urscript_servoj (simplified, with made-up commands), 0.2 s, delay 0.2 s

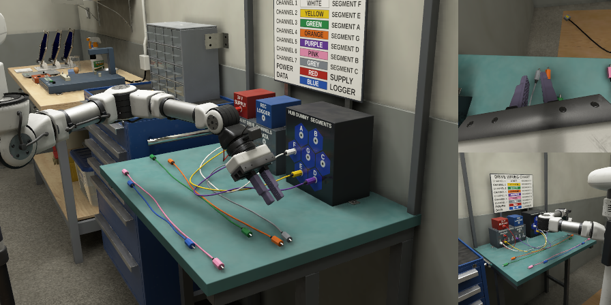R joints -49 94 90 103 85 44 2, 836 -149 97, 41 -58 -71, -82 -57 -1, 23. Torso joints 603. Base. Camera 569 -1188 563, 15 94 -32, 98 -17 -4
servoj([-0.8551, 1.6389, 1.5700, 1.7899, 1.4846, 0.7722, 0.0352])
rq_move(202)
set_torso([0.603])
set_base([0.000, 0.000, 0.0000])

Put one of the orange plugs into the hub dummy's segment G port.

servoj([-0.8065, 1.5253, 1.5803, 1.7331, 1.3906, 0.8109, 0.3356])
